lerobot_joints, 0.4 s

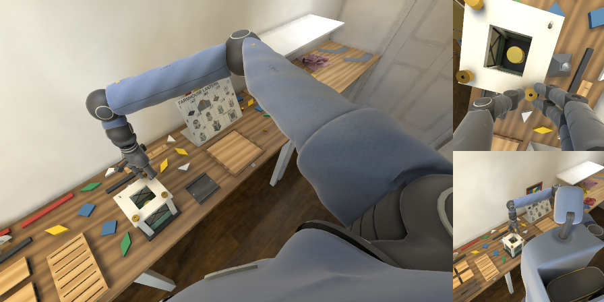R joints 87 12 -101 100 -79 -6 143, 668 102 209, 0 0 -100, 82 57 0, 12, tips 0 -17 176, 15 18 177, -15 17 177. Torso joints 890. Base. Camera 129 -34 901, 58 -26 -77, -40 -91 0
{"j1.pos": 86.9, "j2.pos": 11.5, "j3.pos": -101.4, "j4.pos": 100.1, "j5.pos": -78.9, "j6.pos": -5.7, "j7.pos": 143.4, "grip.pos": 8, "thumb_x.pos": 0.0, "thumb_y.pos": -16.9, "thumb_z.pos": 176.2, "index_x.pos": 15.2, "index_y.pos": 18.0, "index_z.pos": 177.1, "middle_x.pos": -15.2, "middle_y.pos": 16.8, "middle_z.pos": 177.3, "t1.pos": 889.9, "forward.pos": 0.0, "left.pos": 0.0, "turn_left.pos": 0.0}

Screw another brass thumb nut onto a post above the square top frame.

{"j1.pos": 85.4, "j2.pos": 11.7, "j3.pos": -99.6, "j4.pos": 99.8, "j5.pos": -80.6, "j6.pos": -6.5, "j7.pos": 166.3, "grip.pos": 0, "thumb_x.pos": 0.0, "thumb_y.pos": -5.1, "thumb_z.pos": 171.3, "index_x.pos": 15.2, "index_y.pos": 7.3, "index_z.pos": 173.1, "middle_x.pos": -15.2, "middle_y.pos": 7.2, "middle_z.pos": 174.2, "t1.pos": 890.7, "forward.pos": 0.0, "left.pos": 0.0, "turn_left.pos": 0.0}
